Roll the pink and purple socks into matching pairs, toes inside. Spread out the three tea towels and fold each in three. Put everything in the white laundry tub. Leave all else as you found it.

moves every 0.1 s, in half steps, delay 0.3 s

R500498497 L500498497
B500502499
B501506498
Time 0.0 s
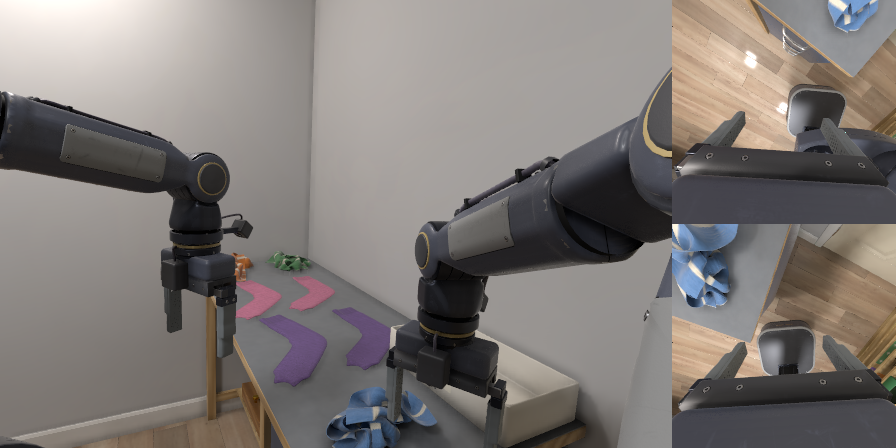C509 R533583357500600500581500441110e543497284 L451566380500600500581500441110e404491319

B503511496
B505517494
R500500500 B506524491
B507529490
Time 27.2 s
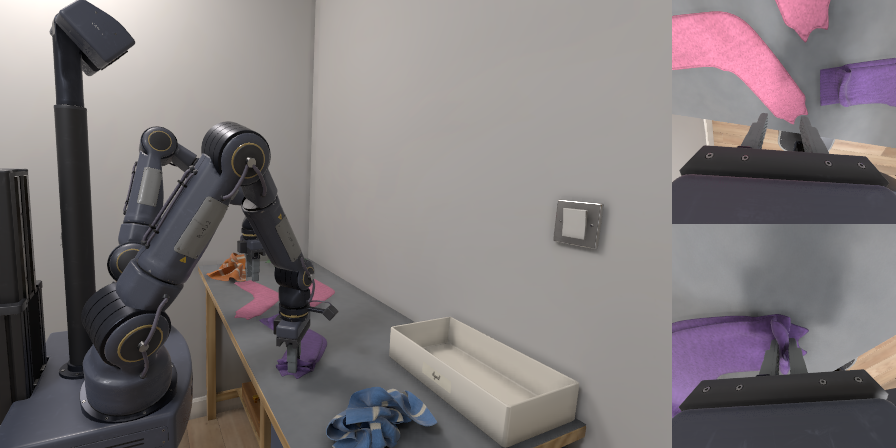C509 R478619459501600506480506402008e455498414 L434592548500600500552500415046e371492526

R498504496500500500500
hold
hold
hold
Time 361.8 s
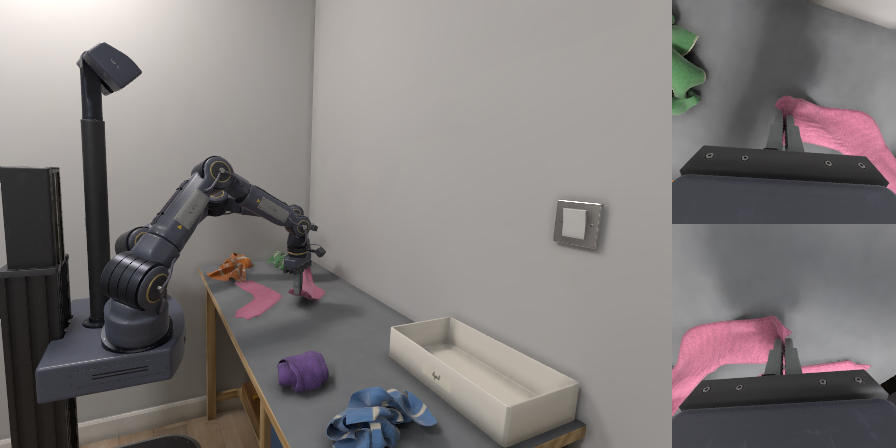C509 R470604559503600508463508408003e411507513 L465604638517599501556492418004e378535620

R488454476512492497500 L460454466490492493500
R488460472512492497500 L459458465490492493500
R487464471510494497500 L454462464490492493500
R487470473510494497500 L455470467492494494500
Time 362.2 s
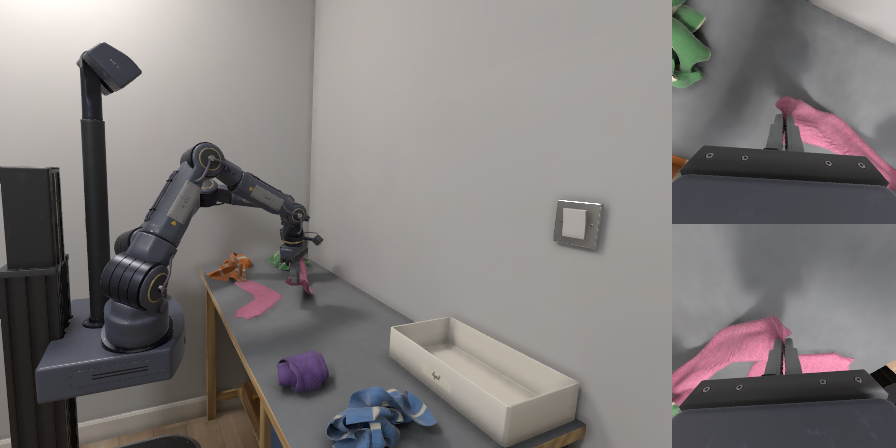C509 R468594555505599516469517407003e408499502 L459594632522598496561483422004e367528621

R491480479 L464480474494494495500
R495488484504496498500 L478486482495496496500
R497494490 L487494491
hold
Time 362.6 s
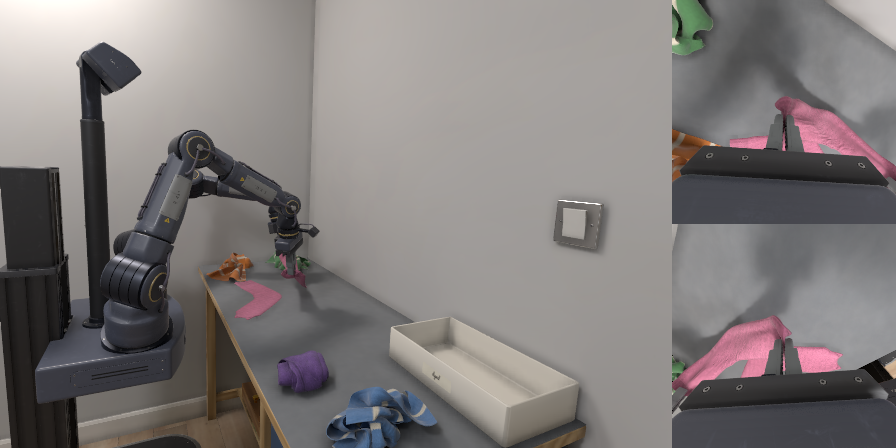C509 R465586550507597524474525407003e405494492 L449587625527596492564476427004e356520619

L500498497
hold
hold
hold
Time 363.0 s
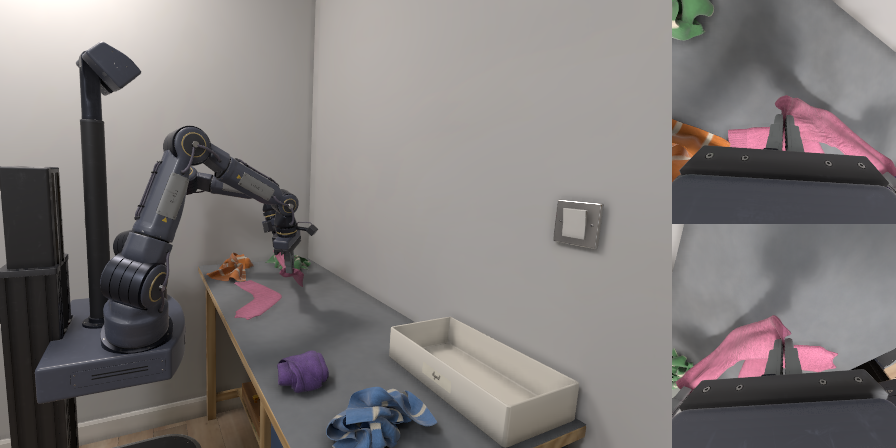C509 R465586548507597525475526407003e405493491 L447586624528596490564474428004e354519618

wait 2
R495504496 L494502498
R488510496 L488508496
R480516493 L481516496
R476524492503500500500 L475524494499498502500
R474530491508500499500 L474532491
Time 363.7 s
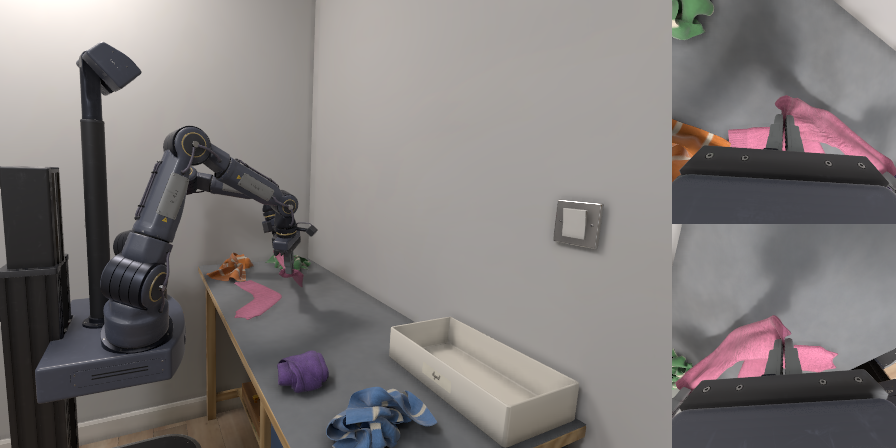C509 R464587548507597525475526407003e405493491 L446587624528596490564474428004e353519618

R474534491512500497500 L476536492e484508508
R474536491515500496500 L476534492e483508510
R474534491517500497500 L473532493
R471530489515500496500 L470530491
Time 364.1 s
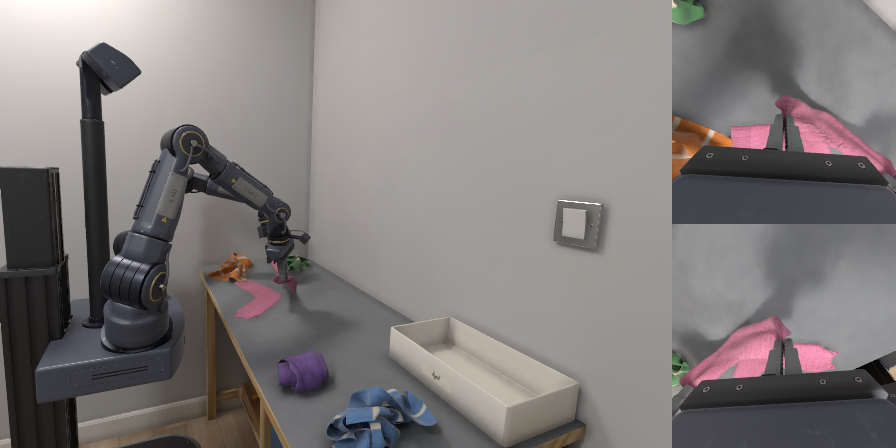C509 R458595546509595531475532409003e404492488 L440595623527596490565474429004e349519619

R467528488514500495500 L467528488
R463524490512500497500 L463524490
R463524490512500497500 L461524489
R463524490511500498500 L462524487
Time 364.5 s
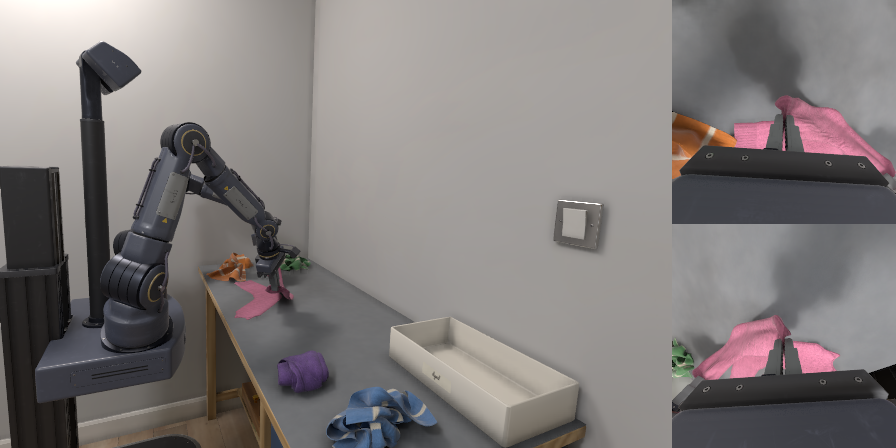C509 R452601545511591540476541412003e407491482 L435601621527596490565474429004e345518619

R463524490511500498500 L463522490
R461524489511500498500 L463522490
R462524487511500498500 L461522489
R464524489512500497500 L463524490e478502499
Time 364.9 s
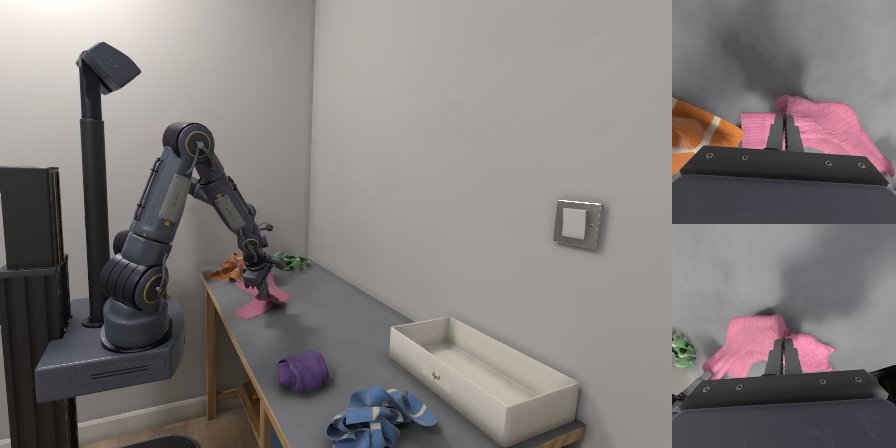C509 R444606543513587547477549416003e413491476 L426606619527596490565474429004e340516618

R465524490514500495500 L467526491
R469524492515498496500 L470526491
R475522494517498497500 L474524491
R481518496514500498500 L480518493
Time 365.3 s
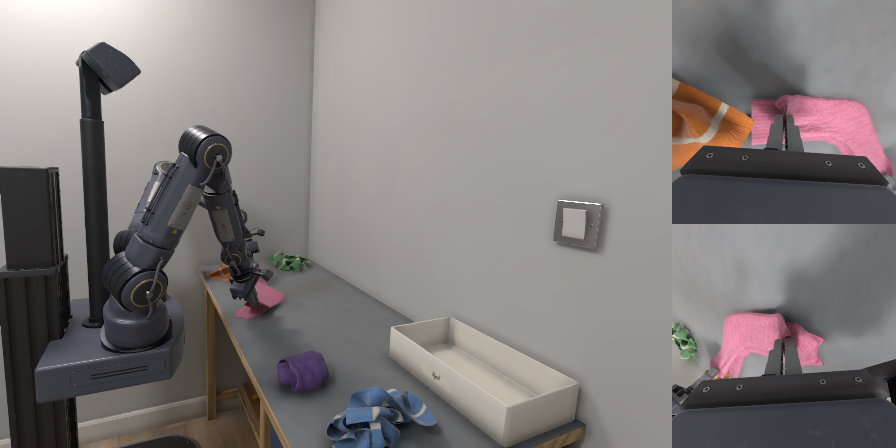C509 R436612541515583554478556420003e428497468 L419612618527596490565474429004e335516617

R485512497508500499500 L486512495
R491504499506500499500 L492506497
hold
R500500497
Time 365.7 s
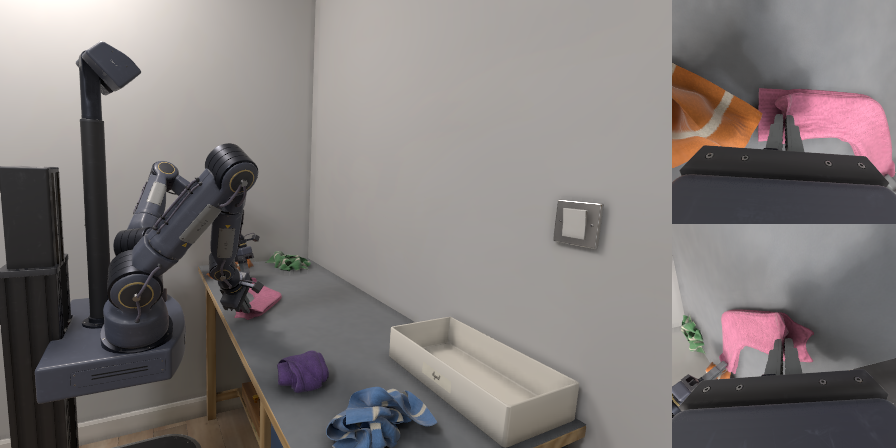C509 R432616540517577562480564426003e441506464 L414616616527596490565474429004e333516617

R501500498 L500498500
R500498500500500500540 L501498498500500500540
R501490508500500500540 L507494490
R504484515500500500540 L514492481
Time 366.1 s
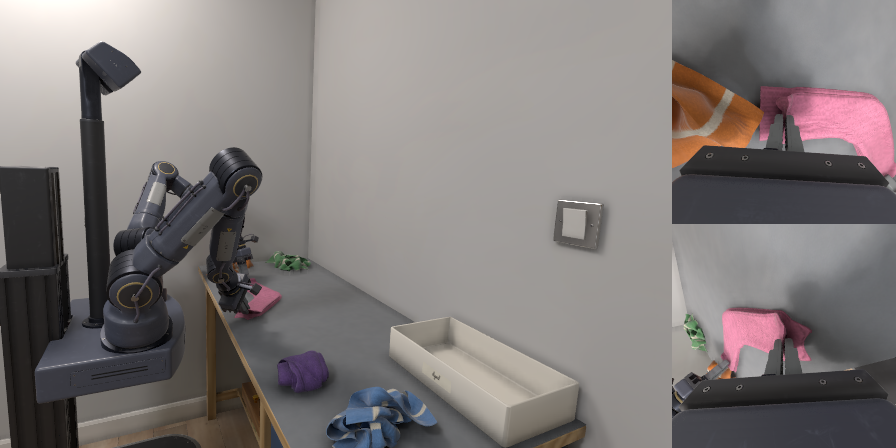C509 R432617540517576563480565427003e442508464 L414617616527596490565474429004e334516617

R504484515500500500540 L514492481
R503486512500500500540 L511494485
R500492507500500500526 L506496492
R499496502
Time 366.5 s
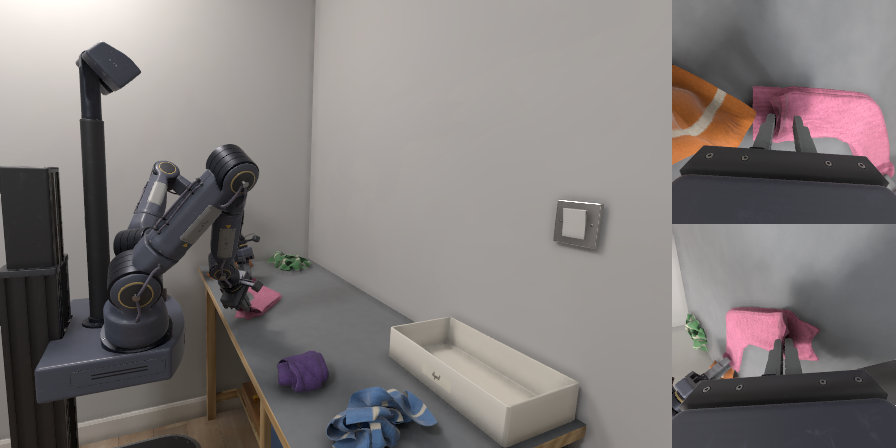C509 R432614543517576562480565426018e439505465 L417616614527596490565474429040e336516617

hold
hold
hold
hold
R497494488 L494488505501502498511
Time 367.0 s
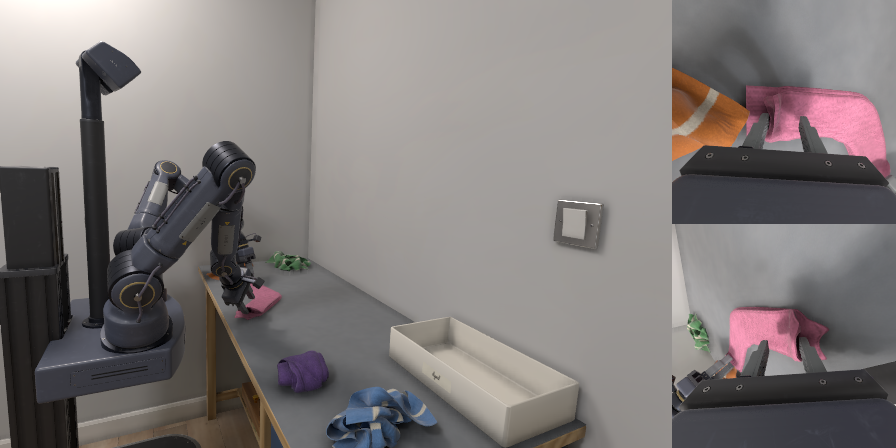C509 R433613544517576562480565426044e438504466 L417615613527596490565474429044e336515617

R494488478 L486474512
R490474466497498500500 L482454514502502501500
R490466459494494501500 L487442511502502504500e481478479
R491468464493494500500 L497448500501502506500e492484484
R496472475492494501500 L504458495501502506500e502488487
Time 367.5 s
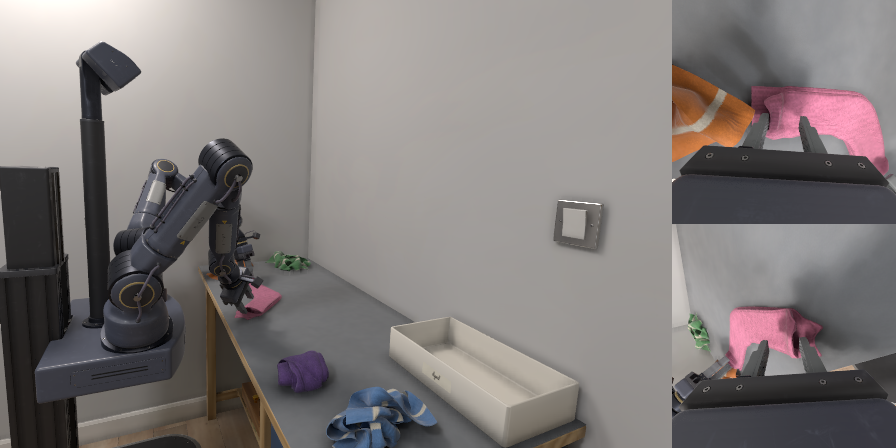C509 R432610540516577562480564426044e434501461 L415610615527596490564474428048e333513614

R497474480492494501500 L507462493503502507500
R497474483492494501500 L506464492503500507500
R496474482492494501500 L506464492501500506500
R502468477493490500500 L508462486501504506500
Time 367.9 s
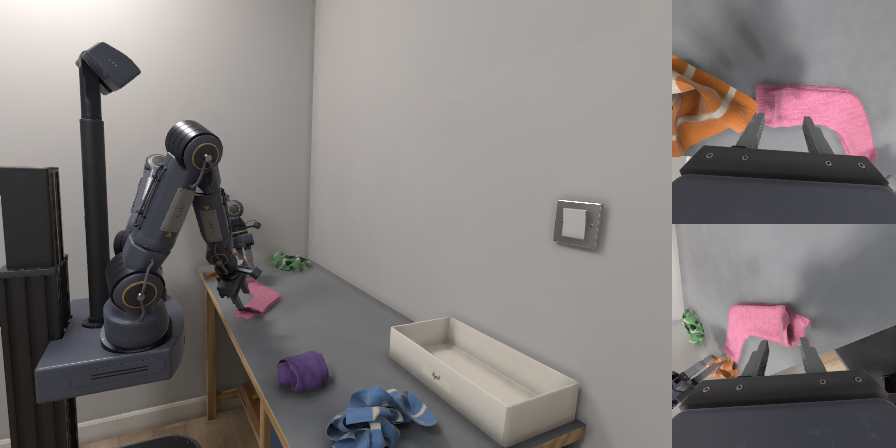C509 R430604534513581558483559421044e419493455 L416600615523597491564478427055e332509611

R512460467492486501500 L512462477501510508500
R527458456492484501500 L515464466503518510500
R542460449492482501500 L516470460504524508500
R557462445493482500500 L520474452504526508500
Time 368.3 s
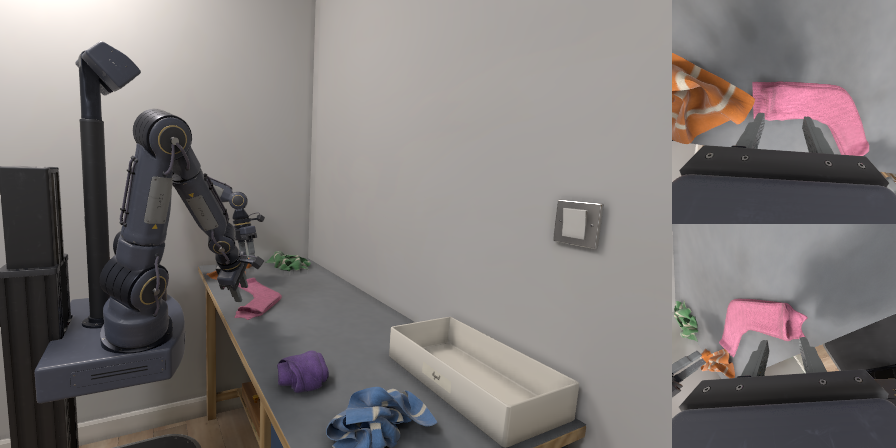C509 R431597529507584554489554417044e403488452 L418592612517598491563482424055e335507608

R569466446494480498500 L521478446503528507500e533510512
R573472447496480499500 L524482443503528507500e538514515
R574476449494480501500 L525486442503528507500
R570484452494480501500 L525492439503528507500
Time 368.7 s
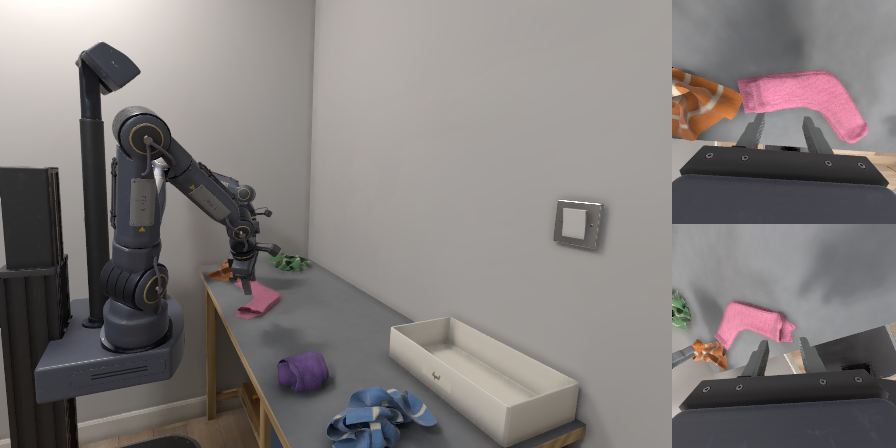C509 R443589518500587550501550413044e401489443 L422587602510599491548488413055e341508609

R564494455496482499500 L522498439504528505500
R560498457498484499500 L518502434506528502500
R556498459500484500500 L514506429504528501500
R556500459500484500500 L509510423504528501500e548510498
